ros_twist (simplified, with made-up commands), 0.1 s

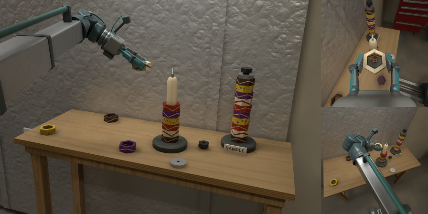R 953 6 307, 27 -79 -55, -95 -32 0, 55. Camera -42 -410 506, 90 31 -31, 34 -94 3

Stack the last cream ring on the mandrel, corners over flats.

twist: {linear: {x: 0.078, y: -0.193, z: 0.024}, angular: {x: 0.10, y: 0.05, z: 0.32}}
gripper: {position: 0.046}
